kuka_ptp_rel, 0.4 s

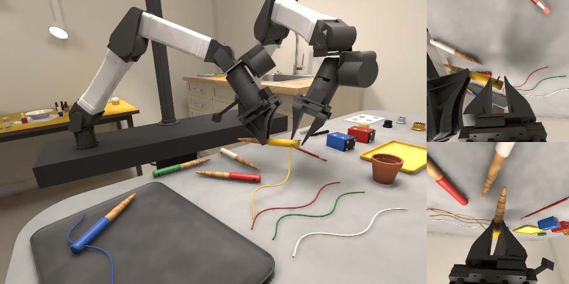R joints 56 44 70 32 102 24, 388 146 81, 48 33 -81, -48 87 7, 15. L joints 5 37 77 65 59 -48, 455 208 90, -3 -52 -85, 79 52 -34, 26. Camera 899 -231 312, -86 38 -34, 43 90 -6

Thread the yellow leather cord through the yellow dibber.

R: PTP_REL {A1 -0.06, A2 0.00, A3 0.00, A4 -0.35, A5 0.09, A6 0.00}
R: GRIP(9.8)
L: PTP_REL {A1 0.04, A2 0.00, A3 0.11, A4 0.20, A5 -0.31, A6 -0.22}
L: GRIP(0.0)
